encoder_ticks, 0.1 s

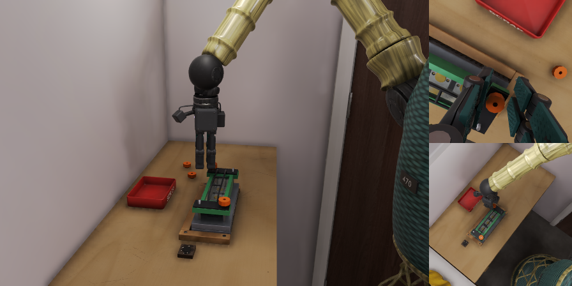R joints 153 28 13 124 -49 -43 38, 605 -265 987, 1 0 -100, 1 -100 0, 32. Torso joints 609. Camera 631 663 1364, -5 -94 -34, -100 5 1
3786,2365,2197,3455,1495,1561,2484,32,609

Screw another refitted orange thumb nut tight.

3797,2329,2160,3456,1555,1594,2610,25,609
